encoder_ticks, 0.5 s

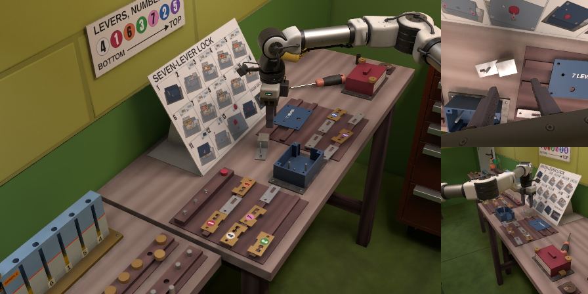R joints 41 95 -91 90 -84 89 -158, 795 39 77, -1 1 -100, 45 -89 -1, 52. Torso joints 661. Base. Camera 107 1068 882, 52 -61 -59, -78 -63 -4
2516,3133,1015,3069,1096,3065,247,52,661,0,0,2048

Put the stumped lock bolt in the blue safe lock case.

2475,3116,997,3028,1077,3048,233,52,661,0,0,2048
